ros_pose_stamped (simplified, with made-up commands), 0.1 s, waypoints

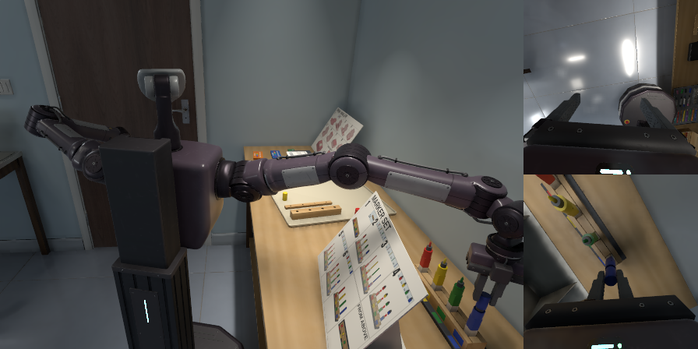R -119 -822 159, 0 0 -100, -29 -96 0, 21. L 404 380 3, 0 0 -100, 0 -100 0, 110. Base. Camera -757 -399 706, 90 14 -41, 17 -99 2
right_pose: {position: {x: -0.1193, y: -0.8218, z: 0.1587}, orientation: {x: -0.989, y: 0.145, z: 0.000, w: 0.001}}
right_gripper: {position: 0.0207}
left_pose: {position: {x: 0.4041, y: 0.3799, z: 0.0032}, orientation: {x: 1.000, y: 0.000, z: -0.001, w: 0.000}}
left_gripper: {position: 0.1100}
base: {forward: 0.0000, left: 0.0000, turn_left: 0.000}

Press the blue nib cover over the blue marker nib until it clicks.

right_pose: {position: {x: -0.1194, y: -0.8212, z: 0.1484}, orientation: {x: -0.990, y: 0.142, z: 0.001, w: 0.003}}
right_gripper: {position: 0.0116}
left_pose: {position: {x: 0.4042, y: 0.3800, z: 0.0031}, orientation: {x: 1.000, y: 0.000, z: 0.000, w: 0.001}}
base: {forward: 0.0006, left: 0.0003, turn_left: 0.000}
